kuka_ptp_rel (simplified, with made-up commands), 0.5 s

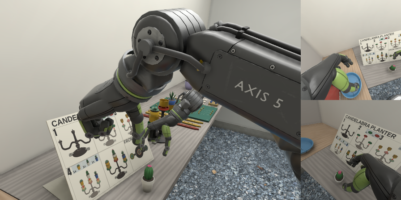R joints 66 34 -91 117 28 -62 100, 439 9 138, -2 41 -91, 100 6 0, 62, tips 15 8 125, 24 85 126, 7 85 125, -10 40 66, -22 39 60. L joints 112 89 -96 107 105 -64 20, 437 368 360, -4 -38 -93, -100 9 0, 62, tips 15 -8 124, 24 -86 126, 6 -85 126, -10 -40 66, -22 -39 60. Torso joints 453. Base. Camera 292 723 545, 23 -93 -29, -96 -27 9

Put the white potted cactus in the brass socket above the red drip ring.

R: PTP_REL {A1 -0.88, A2 -0.30, A3 -0.41, A4 -1.32, A5 -0.64, A6 1.87, A7 -0.90}
R: GRIP(62.2)
